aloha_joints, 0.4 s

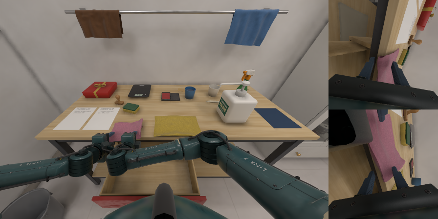R joints 63 -11 -99 85 7 -95 10, 461 146 764, 84 1 -54, 54 0 84, 45. L joints 57 69 -95 128 -7 -60 5, 463 265 757, 85 0 -53, 53 -1 85, 45. Torso joints 277. Base. Head 0 38. Camera 116 0 1217, 79 0 -62, 0 -100 0
[0.988, 1.206, -1.659, 2.242, -0.125, -1.046, 0.089, 0.41, 1.102, -0.187, -1.731, 1.490, 0.123, -1.651, 0.171, 0.41, 0.277, 0.000, 0.000, 0.000, -0.001, 0.663]

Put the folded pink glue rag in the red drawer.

[1.023, 1.212, -1.663, 2.252, -0.087, -1.046, 0.071, 0.41, 1.113, -0.184, -1.718, 1.495, 0.132, -1.653, 0.159, 0.41, 0.276, 0.000, 0.000, 0.000, -0.001, 0.664]
